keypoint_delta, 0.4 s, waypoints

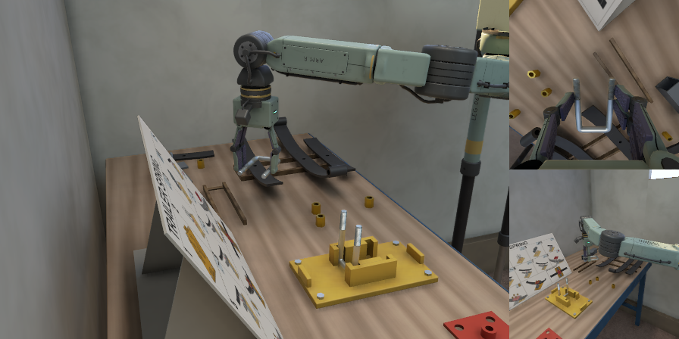R -8 400 988, -2 100 0, -93 -1 38, 66. Base. Camera 515, -1 39 92, 100 3 0

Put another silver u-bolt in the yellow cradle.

R569489455447494450498496493 B500500500
